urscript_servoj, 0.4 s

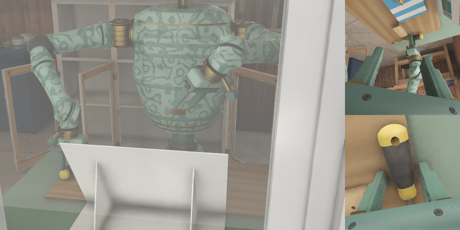R joints 92 56 -126 101 -118 63 -146, 416 -333 24, 0 -1 -100, -2 -100 1, 50. L joints 96 30 -84 74 154 -97 122, 520 72 314, -22 -59 -77, 79 -57 22, 56. Torso joints 375. Base. Camera 1629 221 681, -93 -15 -34, -16 99 0
servoj([1.6141, 0.9722, -2.1946, 1.7708, -2.0640, 1.0988, -2.5418]) # right
rq_move(139) # right
servoj([1.6776, 0.5225, -1.4611, 1.2862, 2.6910, -1.6884, 2.1325]) # left
rq_move(124) # left
set_torso([0.375])
set_base([0.000, 0.000, 0.0000])

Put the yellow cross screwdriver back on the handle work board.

servoj([1.7364, 1.0333, -2.1969, 1.8686, -2.0546, 1.2121, -2.5862]) # right
servoj([1.6777, 0.5231, -1.4611, 1.2877, 2.6907, -1.6878, 2.1329]) # left
